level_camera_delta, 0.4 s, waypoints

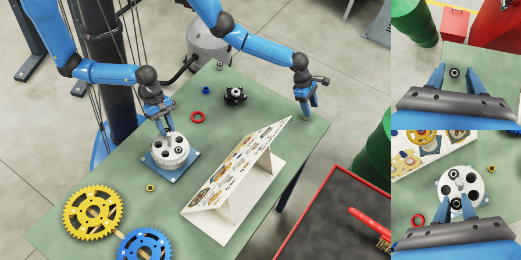R -89 1166 826, 29 87 -40, -81 0 -59, 28. L 484 1230 985, 38 88 -29, -61 0 -79, 50. Base. Camera 2179, 1 82 58, 100 -1 0

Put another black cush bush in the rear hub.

R500517500500500500472 L499512501499500500500 B500500500
